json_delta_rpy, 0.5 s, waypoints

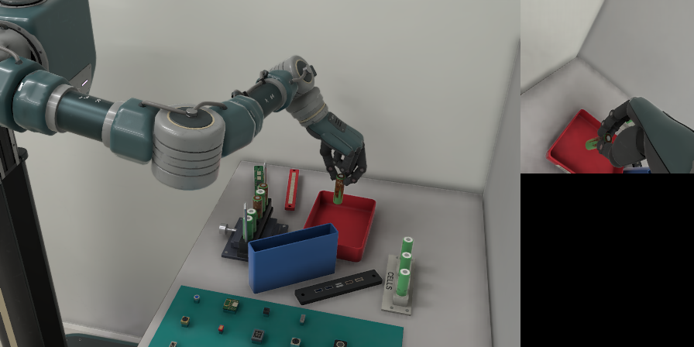R 594 113 917, 1 0 -100, 100 -4 1, 6, tips 16 35 124, 24 53 124, 5 60 126, -10 43 56, -22 42 51. Base. Camera 655 -917 1568, -18 83 -54, 98 21 0

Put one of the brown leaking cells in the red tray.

{"arm": {"position": {"x": 5.7, "y": 2.5, "z": -55.7}, "rotation": {"roll": 0.2, "pitch": -0.5, "yaw": 0.0}, "grip": 0.00, "thumb": {"thumb_x": -1.0, "thumb_y": 21.1, "thumb_z": -9.0}, "index": {"index_x": -1.2, "index_y": -4.2, "index_z": -1.9}, "middle": {"middle_x": 0.4, "middle_y": -17.1, "middle_z": -9.0}, "ring": {"ring_x": -0.2, "ring_y": 0.3, "ring_z": -0.2}, "little": {"little_x": 0.4, "little_y": 0.0, "little_z": 0.1}}, "base": {"forward": -0.1, "left": 0.1, "turn_left": 0.0}}
